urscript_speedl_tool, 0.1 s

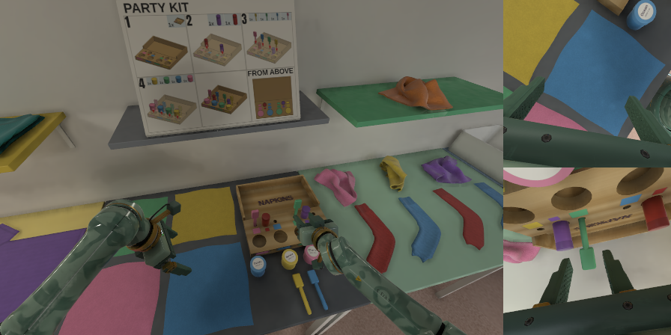R 181 597 402, -17 49 86, -98 0 -19, 42. L -198 538 255, 29 94 18, 53 -1 -85, 110. Base. Head -12 42. Camera 709, 0 67 74, 100 0 0

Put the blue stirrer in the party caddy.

speedl(in_tool([0.035, -0.002, -0.057, 0.18, 0.64, 0.24]), a=5) # right
rq_move(158) # right
speedl(in_tool([0.000, 0.000, 0.000, 0.00, 0.00, 0.00]), a=5) # left
rq_move(0) # left
set_base([0.000, 0.000, 0.00])
set_head([0.00, 0.00])
